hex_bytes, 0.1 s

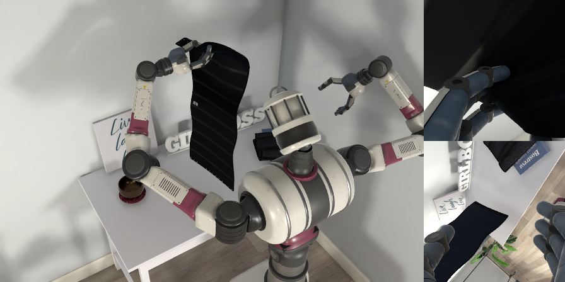R 455 1136 1507, -61 76 19, 61 62 -50, 98, tips 0 -59 146, 23 57 147, 0 57 147, -23 57 147. L -29 869 1438, 89 -8 46, -31 -83 46, 0, tips 0 6 143, 23 8 143, 0 -10 150, -23 12 141. Camera 2370, -1 67 74, 100 2 0

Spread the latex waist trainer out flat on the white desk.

8008008008008008003728008008008008008008008008008008008007E97ED8028077DF7C9FFF800800800800800800800800800800800800
